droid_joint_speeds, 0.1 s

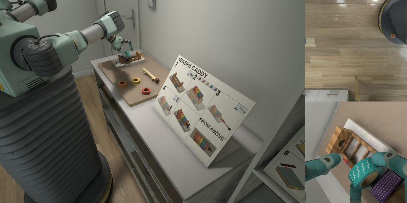R joints 95 4 -117 71 -143 87 82, 690 -75 105, 56 -31 -76, -67 37 -65, 50, tips 0 -33 147, 29 16 147, -29 16 147. L joints 101 -5 62 120 12 138 95, 288 447 316, 0 0 -100, 0 -100 0, 142, tips 0 82 147, 71 -41 147, -71 -41 147. Torso joints 346. Base. Camera -273 -816 650, 67 38 -63, 49 -87 0

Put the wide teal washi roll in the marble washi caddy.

[-0.02, -0.03, -0.03, 0.01, -0.06, 0.02, 0.08, 0.75, 0.000, 0.000, 0.000, 0.000, 0.000, 0.000, 0.000, 0.000, 0.000, 0.00, 0.00, 0.00, 0.00, 0.00, 0.00, 0.00, 0.00, 0.000, 0.000, 0.000, 0.000, 0.000, 0.000, 0.000, 0.000, 0.000, 0.000, 0.000, 0.000, 0.00]
